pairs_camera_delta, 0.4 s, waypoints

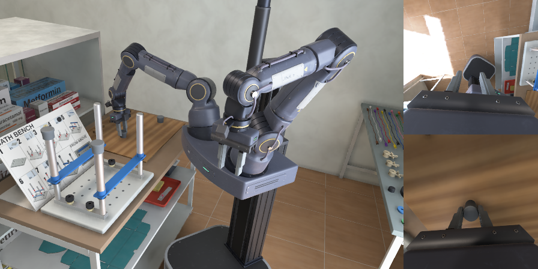R -430 -13 1770, 2 91 42, 49 -38 79, 34. L 75 86 867, -8 88 47, -83 -32 45, 42. Base. Camera 1618, 8 -88 -47

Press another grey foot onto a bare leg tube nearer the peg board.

R: position x=+3 y=-26 z=-26 rotation rx=+0.1 ry=-1.0 rz=-0.7 grip=-4 | L: position x=+0 y=+0 z=+0 | base forward=+0 left=+0 turn_left=+0.0
